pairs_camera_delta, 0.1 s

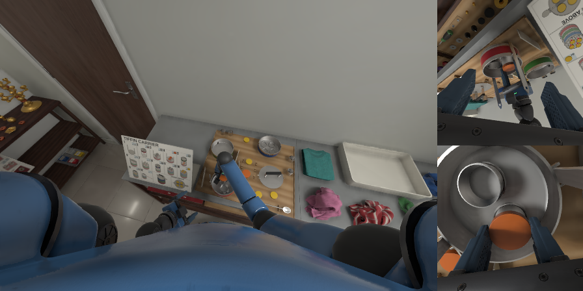R 30 188 896, 0 55 83, -96 -23 15, 55. L -134 263 661, 36 -7 93, -47 -88 12, 94. Base. Camera 918, 0 -55 -84

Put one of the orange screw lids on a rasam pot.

R: position x=+0 y=+2 z=+0 rotation rx=+0.0 ry=+0.8 rz=+1.3 grip=+15 | L: position x=+0 y=+0 z=+0 | base forward=+0 left=+0 turn_left=+0.0
